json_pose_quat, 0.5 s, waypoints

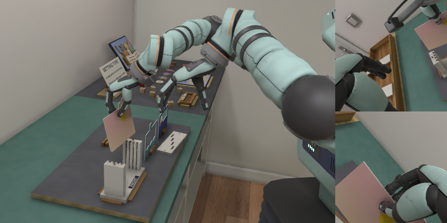R 598 -176 239, 1 0 -100, 93 -36 1, 0, tips 15 38 102, 21 50 104, 4 47 106. L 462 -14 327, 0 0 -100, -100 0 0, 81, tips 13 10 103, 18 -89 104, 3 -90 105. Base. Camera 624 697 622, -16 -91 -39, -99 15 6
{"right": {"position": [0.598, -0.176, 0.239], "rotation": [0.004, 0.825, 0.565, 0.003], "gripper": 0.000, "thumb": [0.015, 0.038, 0.102], "index": [0.021, 0.050, 0.104], "middle": [0.004, 0.047, 0.106]}, "left": {"position": [0.462, -0.014, 0.327], "rotation": [0.001, 0.707, -0.707, -0.002], "gripper": 0.081, "thumb": [0.013, 0.010, 0.103], "index": [0.018, -0.089, 0.104], "middle": [0.003, -0.090, 0.105]}, "base": [0.000, 0.000, 0.000]}

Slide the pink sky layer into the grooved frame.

{"right": {"position": [0.593, -0.175, 0.237], "rotation": [0.104, 0.773, 0.624, 0.060], "thumb": [0.016, 0.045, 0.099], "index": [0.020, 0.046, 0.103], "middle": [0.004, 0.044, 0.104]}, "left": {"position": [0.461, -0.014, 0.327]}}
